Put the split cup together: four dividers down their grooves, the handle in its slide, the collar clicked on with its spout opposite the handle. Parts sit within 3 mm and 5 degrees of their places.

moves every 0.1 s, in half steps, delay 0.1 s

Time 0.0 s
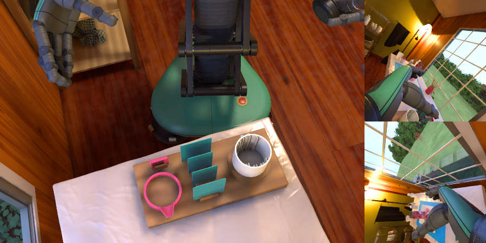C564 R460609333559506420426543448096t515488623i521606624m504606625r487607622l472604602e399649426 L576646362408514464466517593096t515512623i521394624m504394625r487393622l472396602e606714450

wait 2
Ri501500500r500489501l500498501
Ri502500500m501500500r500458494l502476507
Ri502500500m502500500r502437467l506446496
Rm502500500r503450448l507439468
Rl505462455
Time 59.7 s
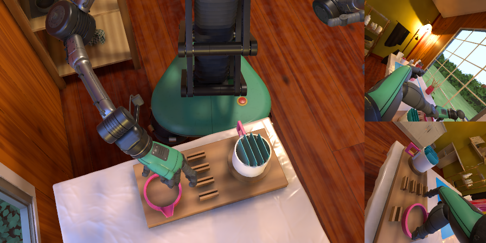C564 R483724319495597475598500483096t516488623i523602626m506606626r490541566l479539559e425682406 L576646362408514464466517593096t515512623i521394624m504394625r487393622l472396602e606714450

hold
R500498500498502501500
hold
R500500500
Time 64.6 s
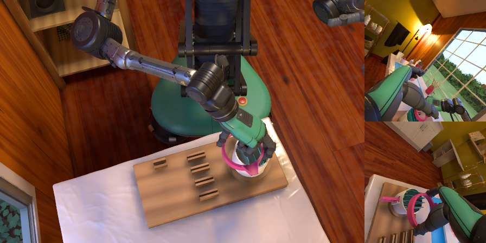C564 R530704332492597476597502476091t515495625i524602625m506601625r490542556l478541551e444677394 L576646362408514464466517593096t515512623i521394624m504394625r487393622l472396602e606714450

R536502511
R510500505
Rt500535501i499481503m500480500
hold
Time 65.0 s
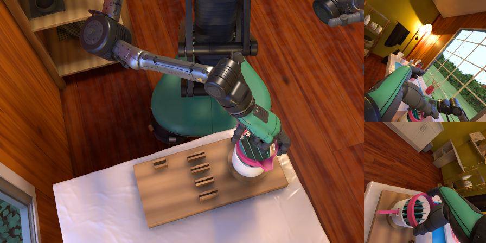C564 R537704334492597476597502476091t515495625i524602625m506601625r490542556l478541551e449678392 L576646362408514464466517593096t515512623i521394624m504394625r487393622l472396602e606714450

hold
R498504501
R495508504503500501500
R495516504
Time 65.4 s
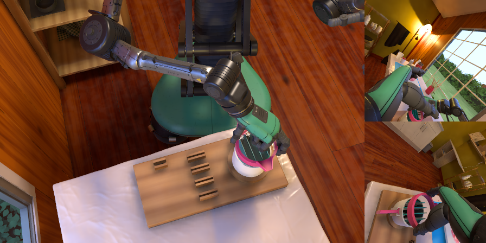C564 R537705334492597476597502476091t515495625i524602625m506601626r490542556l478541551e449678393 L576646362408514464466517593096t515512623i521394624m504394625r487393622l472396602e606714450

R499522503
R500526500
R500526500
R500522500
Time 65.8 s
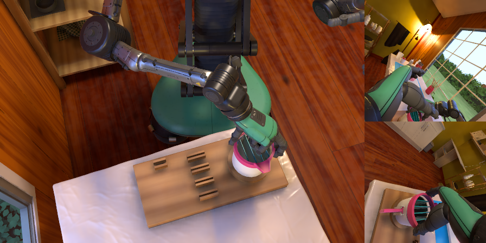C564 R536710335492597477597503476091t515495625i524602625m506601626r490542556l478541551e448680394 L576646362408514464466517593096t515512623i521394624m504394625r487393622l472396602e606714450

R500518500
hold
R501502502
hold
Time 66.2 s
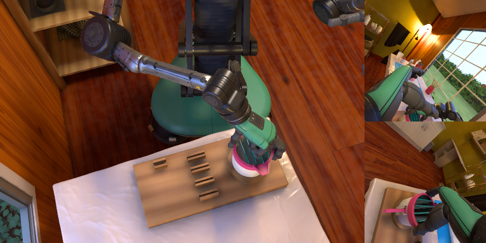C564 R536713334492597477597503476091t515495625i524602625m506601626r490542556l478541551e448682394 L576646362408514464466517593096t515512623i521394624m504394625r487393622l472396602e606714450

hold
R500508500
R500516500
R501522502
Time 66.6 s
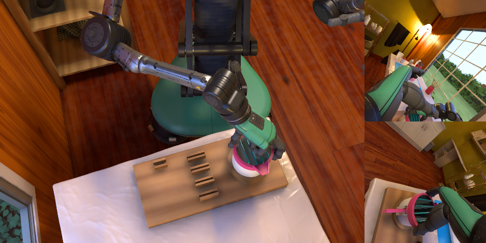C564 R536714335492597477597502476091t514495625i524602625m506601626r490542556l478541551e448682395 L576646362408514464466517593096t515512623i521394624m504394625r487393622l472396602e606714450

R499528503
R498532501
R498534501t503537501i499480503m500482500
R497534499
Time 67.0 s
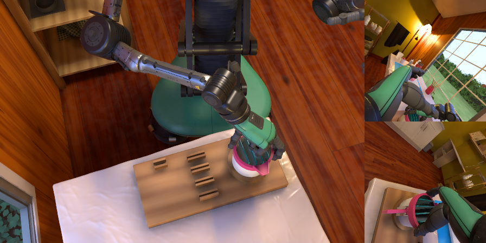C564 R536714335493597476597501476091t512495625i523601625m506600625r490542556l478541551e448683395 L576646363408514464466517593096t515512623i521394624m504394625r487393622l472396602e606714450

R497534499
hold
R497530499
R497524499
R497516499
R497508499
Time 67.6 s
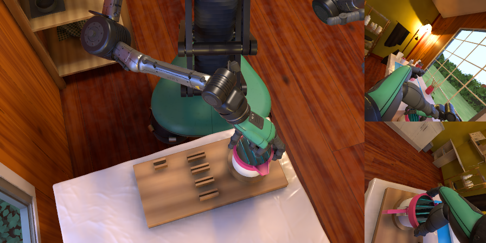C564 R536714335493597476597501476091t512495625i523601625m505600625r490542556l478541551e448683395 L576646363408514464466517593096t515512623i521394624m504394625r487393622l472396602e606714450

R497500499
R498492501
R500486500
R500486500
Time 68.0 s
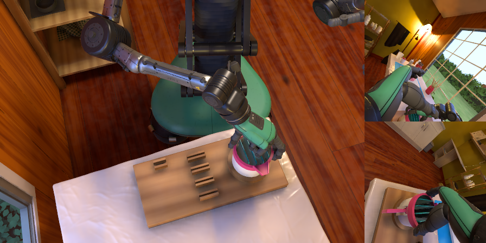C564 R536714335492597477597502476090t514495625i524601625m506601626r490542556l478541551e448682395 L576646362408514464466517593096t515512623i521394624m504394625r487393622l472396602e606714450

Rt500537500
hold
hold
hold
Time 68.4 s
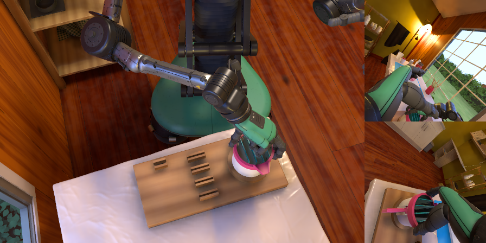C564 R536712335492597477597502476090t515496625i524602625m506601626r490542556l478541551e448682394 L576646362408514464466517593096t515512623i521394624m504394625r487393622l472396602e606714450

R500500500
R500504500t499536500m501481499
R499506503
R499506503
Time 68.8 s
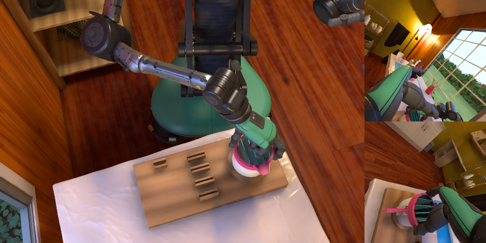C564 R536713335492597477597502476090t514496625i524602625m506601626r490542556l478541551e448682394 L576646362408514464466517593096t515512623i521394624m504394625r487393622l472396602e606714450

hold
hold
hold
Rt500518502i499490502m500490500
Rt501500500i500499500m500499500
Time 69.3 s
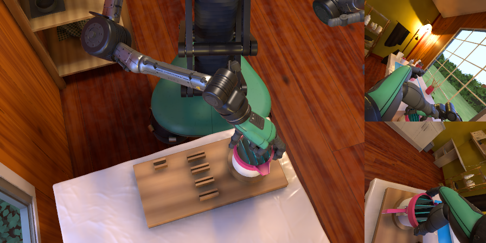C564 R536714335492597477597502476090t513496625i524602625m506601625r490542556l478541551e448682395 L576646362408514464466517593096t515512623i521394624m504394625r487393622l472396602e606714450

R500496500t500499500i500501500m500501500
R500494500t500499500i500501500m500501500
R500492500t499499500m500502500
R500486500t499499500i500502500m500503500
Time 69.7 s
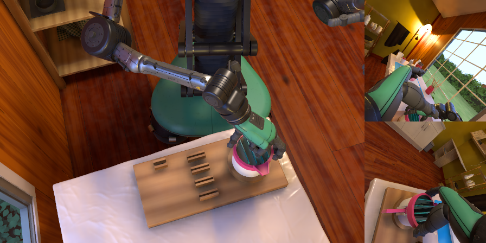C564 R536713335492597477597503476095t514493624i525604625m506603625r490542556l478541551e448682395 L576646362408514464466517593096t515512623i521394624m504394625r487393622l472396602e606714450

R501466502t499498499i500503499
R498446505t500498499r500500501l500500501
R491436516500506500500t501497499i499501500r500500503
R485434529500512500500t502497499i499499500r500499503l500498505e479474495
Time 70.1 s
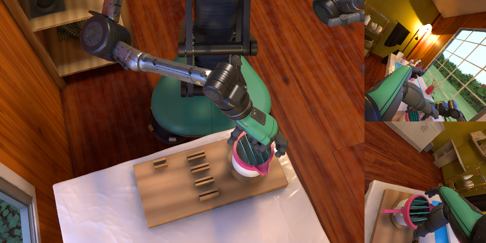C564 R536707335492597477597502476096t513492624i525607624m506606625r490542556l478541551e448680393 L576646362408514464466517593096t515512623i521394624m504394625r487393622l472396602e606714450

R476438546500520500500t502497500r500498507l500499503
R470440559502526499500
R465444565503528501500r499500504l501499503
R468448562501526502500r500500502
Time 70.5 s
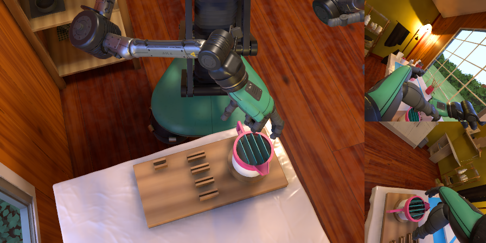C564 R531693344489597478593502463096t515488623i524605624m506606625r490540563l478540555e442676394 L576646362408514464466517593096t515512623i521394624m504394625r487393622l472396602e606714450

R480468539501516502500r500500502l501499503
hold
Rl500500502
R502500499
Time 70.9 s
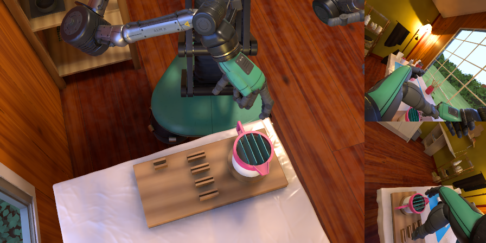C564 R527686352486597479588502452096t515488623i524606624m506606625r490540566l479539558e439674394 L576646362408514464466517593096t515512623i521394624m504394625r487393622l472396602e606714450

hold
hold
hold
hold
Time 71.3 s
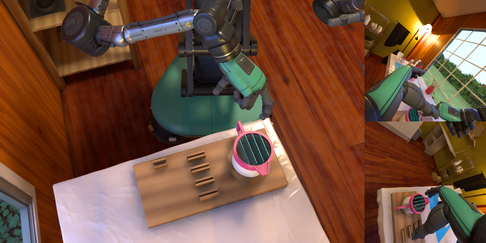C564 R527686352486597480588503452096t515488623i524606624m506606625r490540566l479539560e439674394 L576646362408514464466517593096t515512623i521394624m504394625r487393622l472396602e606714450

hold
hold
hold
hold
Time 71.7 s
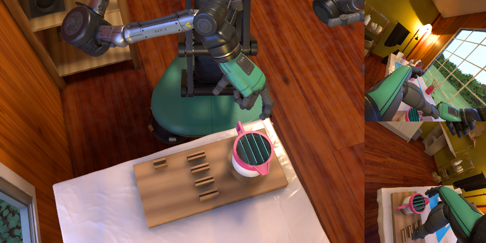C564 R527686352486597480588503453096t515488623i524606624m506606625r490540566l479539560e439674394 L576646362408514464466517593096t515512623i521394624m504394625r487393622l472396602e606714450

hold
hold
hold
hold
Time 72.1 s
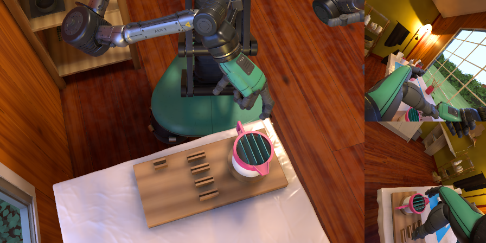C564 R527686352486597480588503453096t515488623i524606624m506606625r490540566l479539560e439674394 L576646362408514464466517593096t515512623i521394624m504394625r487393622l472396602e606714450

done
